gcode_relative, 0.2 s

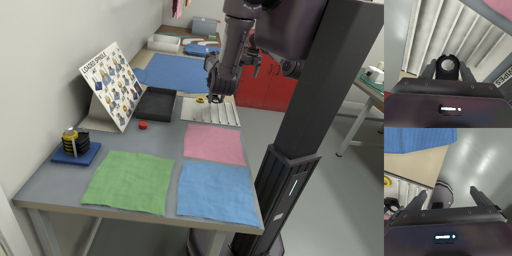R 494 -214 148, 0 0 -100, 0 -100 0, 110. L 390 37 65, 0 0 -100, 10 100 0, 57. Base. Camera -538 678 606, 73 -41 -55, -42 -90 12

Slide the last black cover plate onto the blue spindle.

T2 G91 G1 X2.3 Y36.8 Z1.4 A0.1 B-0.4 C8.1 S47.3
